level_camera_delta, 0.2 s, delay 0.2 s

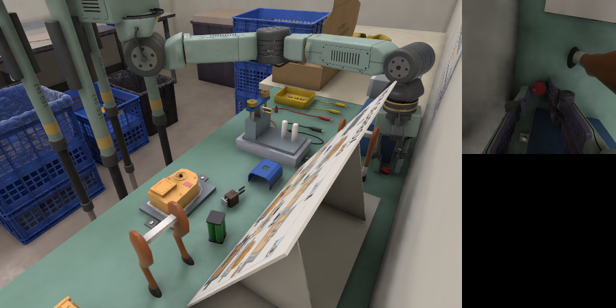R 368 439 549, 9 99 -5, -89 11 44, 30. Base. Camera 461, -2 58 81, 100 3 0

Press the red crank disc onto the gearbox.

R489500507505500508500 B500500500
